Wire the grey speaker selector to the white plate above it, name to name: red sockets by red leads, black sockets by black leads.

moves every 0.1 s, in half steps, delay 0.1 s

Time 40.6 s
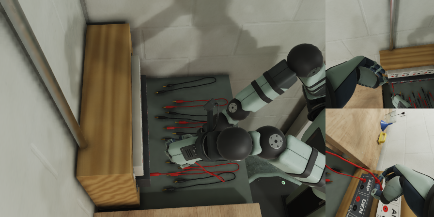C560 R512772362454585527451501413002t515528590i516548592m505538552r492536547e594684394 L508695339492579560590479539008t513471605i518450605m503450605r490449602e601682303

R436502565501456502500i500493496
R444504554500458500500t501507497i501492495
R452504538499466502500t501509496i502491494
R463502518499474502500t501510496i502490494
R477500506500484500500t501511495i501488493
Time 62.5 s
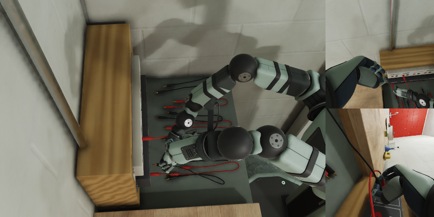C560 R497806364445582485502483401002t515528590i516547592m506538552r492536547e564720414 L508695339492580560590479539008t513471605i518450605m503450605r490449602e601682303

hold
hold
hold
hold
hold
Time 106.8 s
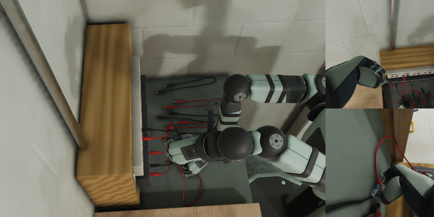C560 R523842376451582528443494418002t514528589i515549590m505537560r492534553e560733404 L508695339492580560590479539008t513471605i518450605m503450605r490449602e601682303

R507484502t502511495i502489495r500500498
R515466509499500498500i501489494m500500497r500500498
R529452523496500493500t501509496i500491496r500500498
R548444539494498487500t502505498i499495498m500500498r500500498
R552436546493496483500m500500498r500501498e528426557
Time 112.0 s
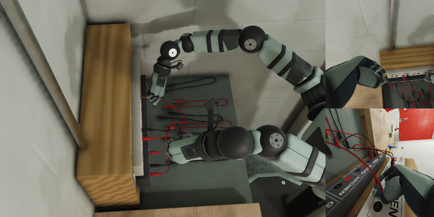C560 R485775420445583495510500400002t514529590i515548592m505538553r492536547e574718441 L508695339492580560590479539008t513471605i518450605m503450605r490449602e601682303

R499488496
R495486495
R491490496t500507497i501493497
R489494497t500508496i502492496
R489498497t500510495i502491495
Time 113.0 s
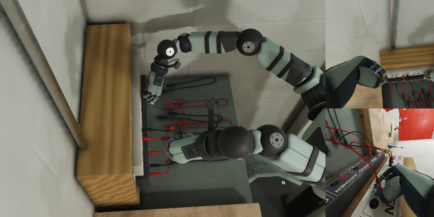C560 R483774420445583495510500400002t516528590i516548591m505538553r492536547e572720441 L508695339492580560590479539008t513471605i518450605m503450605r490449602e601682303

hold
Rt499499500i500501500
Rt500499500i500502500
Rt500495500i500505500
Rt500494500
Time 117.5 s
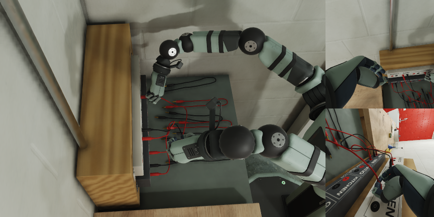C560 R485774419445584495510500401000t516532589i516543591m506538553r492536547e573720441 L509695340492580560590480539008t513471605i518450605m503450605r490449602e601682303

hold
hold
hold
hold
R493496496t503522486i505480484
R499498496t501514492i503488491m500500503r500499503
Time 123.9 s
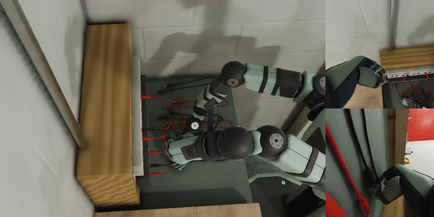C560 R510841381445583491508495400001t515528590i515548591m505537558r492534552e561741424 L508695339492580560590479539008t513471605i518450605m503450605r490449602e601682303

R577464492505516488500t500505498i501494498r500500498
R593466492504522482500t500506497i501494497m500500498r500500498
R594464489503526479500t501508497i501492496m500500498r500501498
R577450486502530483500t501509496i502491495m500501498e521432494
R555436481501532487500t501511495i502490494r500501499e526426487
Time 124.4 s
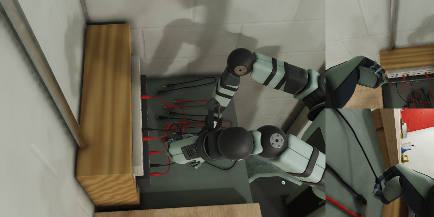C560 R530831379455589502491497400001t515528590i516548592m505537554r492534549e565723424 L508695339492580560590479539008t513471605i518450605m503450605r490449602e601682303

R532428479501534489500t502512494i502488493r500501499e530422473
R513426478500534492500t502513493i501487492e536420464
R501424481500534492500
R488426485498534494500t502511494i502489493r500501499
R465436495497522505500t502509495i502490494
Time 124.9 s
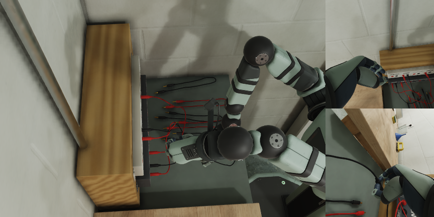C560 R537812375467593515459500409001t514529590i515548592m505538553r492536547e574702416 L508695339492580560590479539008t513471605i518450605m503450605r490449602e601682303

R446448506496506518500t501505498i500494497
R428466517497496526500
R420484525496488530500
R422494527495482526500t502507497i501494496
R431498527495480522500t502508496i502492495
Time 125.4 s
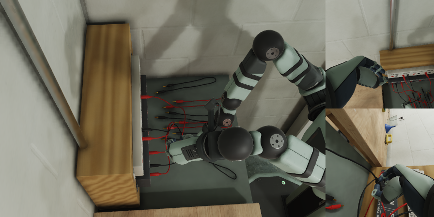C560 R521800377452587513456489411002t514528590i515548592m505538553r492537547e577699419 L508695339492579560590479539008t513471605i518450605m503450605r490449602e601682303

R444498523495474514500t501507497i501494496
R455500518497466505500t501506498i501494497
R459502517501464502500
R459506517500464500500t501507497
R459512517500466500500t501508496i502492496
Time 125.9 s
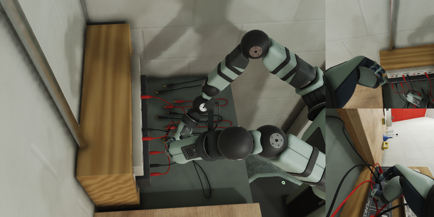C560 R504800383442582496483483403002t515528590i515548592m505538553r492537547e572710429 L508695339492580560590479539008t513471605i518450605m503450605r490449602e601682303

R463520516500472500500t500507497i501494497
R474524511500480500500t500509496i501491495
R486524504500486500500t501510495i501490494
R496514499t501509496i502491495
Rt501506497i502493496
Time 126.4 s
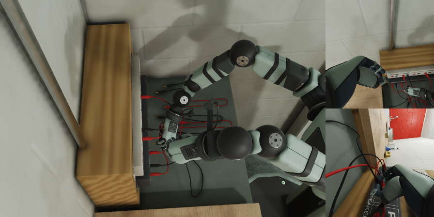C560 R496806386446582482506483402002t514528590i515548592m505538553r492537547e567724431 L508695339492580560590479539008t513471605i518450605m503450605r490449602e601682303

hold
Ri501493496
hold
R502500499
hold
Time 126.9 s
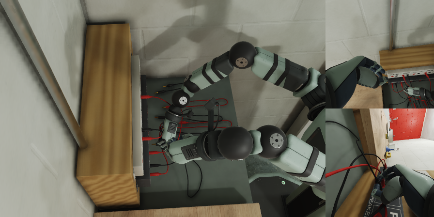C560 R495806386446582482507483402002t515528590i516548592m505538553r492537547e566725431 L508695339492580560590479539008t513471605i518450605m503450605r490449602e601682303

hold
hold
hold
hold
hold
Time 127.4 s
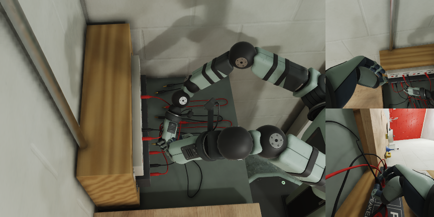C560 R495807386446582482507483402002t515528590i516548592m505538553r492537547e566725431 L508695339492580560590479539008t513471605i518450605m503450605r490449602e601682303

hold
hold
hold
R499498496
R495500495
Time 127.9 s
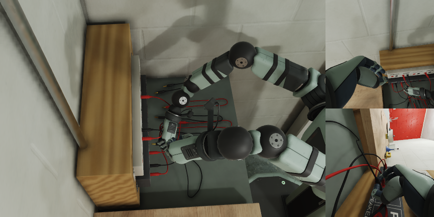C560 R495807386446582482507483402002t515528590i516548592m505538553r492537547e566725431 L508695339492580560590479539008t513471605i518450605m503450605r490449602e601682303

R493502496500498500500
R491500496
R491498498
R493498498
hold
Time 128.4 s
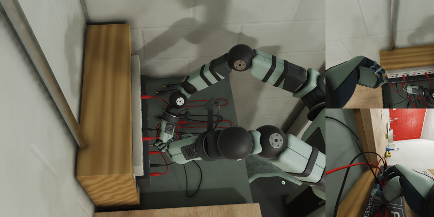C560 R493807385446582481508483402002t515528590i516548592m505538553r492537547e565727430 L508695339492580560590479539008t513471605i518450605m503450605r490449602e601682303

hold
hold
R499492498
R496488499
R491490498
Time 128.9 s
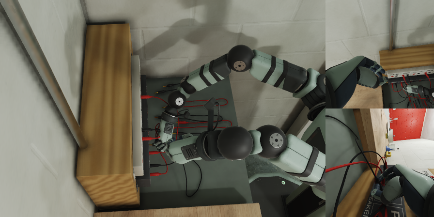C560 R492807385446582482508483402002t515528590i516548592m505538553r492537547e565728430 L508695339492580560590479539008t513471605i518450605m503450605r490449602e601682303

R489494499t500508497i501492496
R487496499t500510496i501490495
R489498499t500511495i502489494
Rt501512495i503488493
Rt501513494
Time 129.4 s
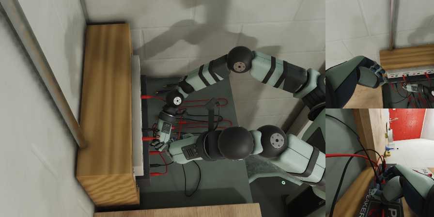C560 R490806385446582481508483402002t516528590i515548592m505538553r492537547e565729429 L508695339492580560590479539008t513471605i518450605m503450605r490449602e601682303

Rt500509496i502492495m500499502r500499502
Rt499501499i500501498m500498506r500499504
Rt498496501i499507500m500499506r500498508
Rt499494501i499508500m500500505
Rt499494501i499507501m500501505
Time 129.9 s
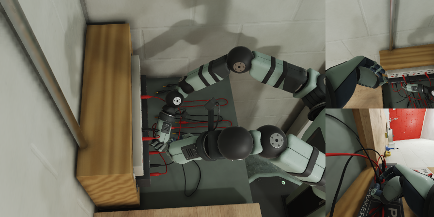C560 R490806385446582481508483402003t515528590i515550591m505536558r492535551e565729429 L508695339492580560590479539008t513471605i518450605m503450605r490449602e601682303

Rt500497500r500499502
Rm500500502
Rt500501500
Ri500501500
R506500498
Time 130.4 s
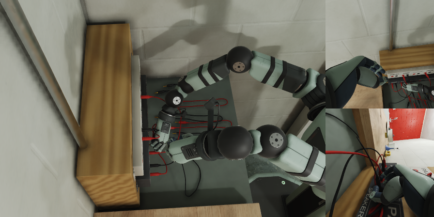C560 R489806385446582481508483402011t515523591i514556592m505537562r492533556e565729429 L508695339492580560590479539008t513471605i518450605m503450605r490449602e601682303

R512498499
R519498501t500501500i500499500
R525498502t500501499i500498499
R527494501t500506498i501494498m500500498r500501498
R519496501t501510495i502490495m500500497r500500497
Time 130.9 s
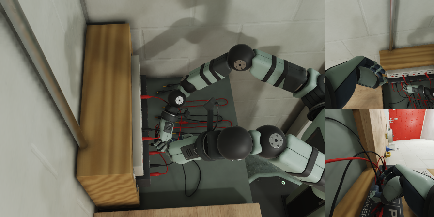C560 R493806386446582481508483402010t515524591i514556591m505537562r492533556e566726430 L508695339492580560590479539008t513471605i518450605m503450605r490449602e601682303

Rt500499501i500501501m500500501r500500501
Rt500501500i500498500m500500501r500500501
Rt499495503i499504503m500500502r500500502
hold
Rt500497501
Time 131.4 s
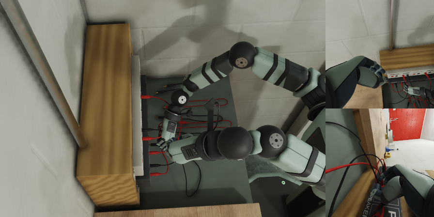C560 R495806386446582482508483402003t515528590i515551590m505536562r492534555e566725430 L508695339492580560590479539008t513471605i518450605m503450605r490449602e601682303

hold
hold
R503498495t500502500i500498500
R504500493t500505500i501495500
hold
Ri501495500
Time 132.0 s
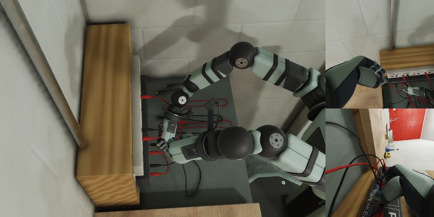C560 R495806385446582481508483402004t515527591i515552592m505536562r492534556e566724430 L508695339492580560590479539008t513471605i518450605m503450605r490449602e601682303

Rt500502500i500495500
Rt500502500i500495500
Rt500503500i501495499
R501498498t500503498i501495497
Rt502514492i503486491m500500498r500500498
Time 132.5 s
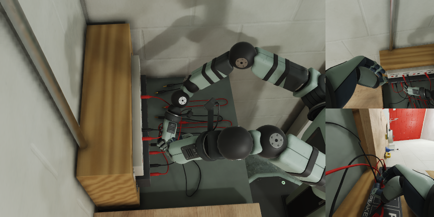C560 R495806385446582481508483402000t515531591i516545593m505536562r492534556e566724430 L508695339492580560590479539008t513471605i518450605m503450605r490449602e601682303

Rt503522484i505480483m500500497
Rt504524482i506478480r500500497
Rt503520486i505481485m500500497
R498496501t502515491i504485490r500500498
R494496502t501511494i502489493m500500497r500500498
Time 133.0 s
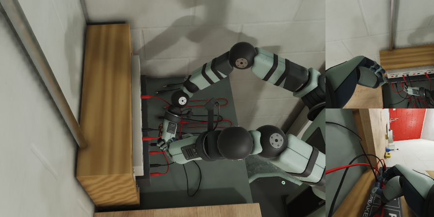C560 R495806385446582481508483402000t515532590i516543591m506537559r492534553e566725430 L508695339492580560590479539008t513471605i518450605m503450605r490449602e601682303

R486496502t501514492i503487491r500500498
R479496499t502516490i504485489m500500497r500500498
R475496498t502518488i504483487r500500498
R473496499t503520486i505481485m500500498r500500498
R473494499t503522485i505480484m500501498r500501498
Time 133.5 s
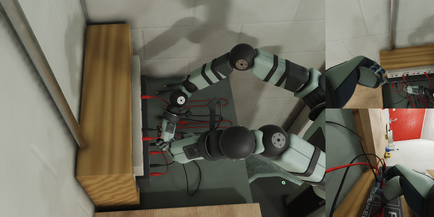C560 R494806385447583481508483402000t515532589i516543591m506537555r492534550e565727430 L509695339492580560590480539008t513471605i518450605m503450605r490449602e601682303

Rt503523485i505480484
hold
Rr500501499
hold
hold
R475494498
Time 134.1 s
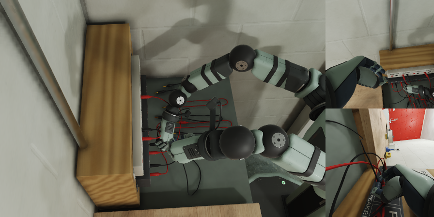C560 R493806385447583481508483402000t516532588i516543590m506538553r492535547e565728429 L509695339492580560590480539008t513471605i518450605m503450605r490449602e600683304

R473496499
R471496499
R468496498
hold
hold
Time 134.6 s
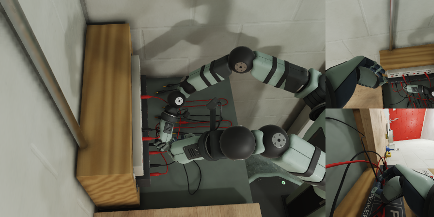C560 R492807385447583481508483402000t516533588i516543589m506538553r492535547e564729429 L509695339492580560590480539008t513471605i518450605m503450605r490449602e600683304

hold
Rr500501499
Rt502521484i505481484
hold
Ri505481483
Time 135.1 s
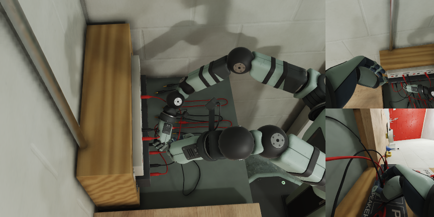C560 R491807385447583481508483402000t517535589i516541590m506538553r492536546e564730429 L508695339492580560590479539008t513471605i518450605m503450605r490449602e601682303

hold
hold
Rt502522484
hold
Ri505480483
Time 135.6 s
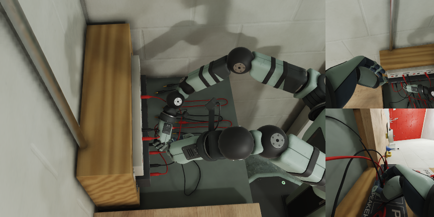C560 R491807385447583481508483402000t517535589i516541590m506538553r492536546e564730429 L508695339492580560590479539008t513471605i518450605m503450605r490449602e601682303

hold
Rt502522483
R487490499t501519486i504483486m500500501r500500501
R495496497t499507494i501496495m500500503r500499504
R499498496t498493501i499510500m500499507r500498505
R499498498t497489501i498514501m500498507r500497506
R501494498t497489502m500499506r500498506
